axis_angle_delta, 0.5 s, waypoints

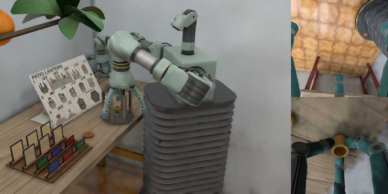R 342 -765 29, -4 0 -100, -71 -70 3, 22, tips 0 -18 145, 17 10 145, -17 10 145. L 415 351 323, 0 0 -100, 0 -100 0, 142, tips 0 82 147, 71 -41 147, -71 -41 147. Base. Camera 604 1369 854, -24 -87 -43, -97 26 1

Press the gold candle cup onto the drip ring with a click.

right position: 3.1 3.8 11.8; rotation: 0.04 -0.86 -0.51 2.9; gripper: 0.8; thumb: 0.0 2.8 -1.7; index: -3.3 -2.0 -2.6; middle: 3.3 -1.9 -2.6
left position: 0.0 0.0 0.0; rotation: -0.76 -0.61 -0.23 0.1
base: 0.0 0.0 0.0
